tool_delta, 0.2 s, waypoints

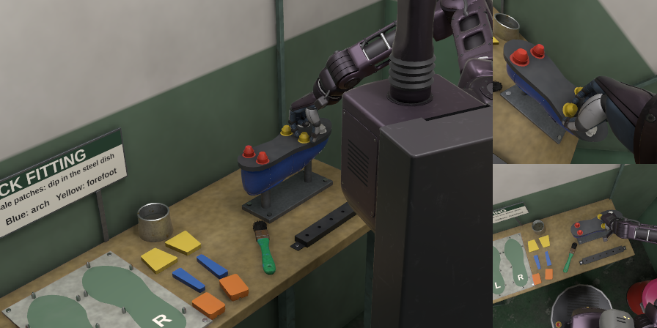R 91 798 1479, 1 100 0, -77 1 64, 18, tips 13 18 105, 13 61 105, 6 37 62, -8 33 55, -18 32 49. Base. Camera 959, -2 50 86, 100 5 0

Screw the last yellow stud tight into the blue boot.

R499501501500501459501t500500500m500500500l500500500
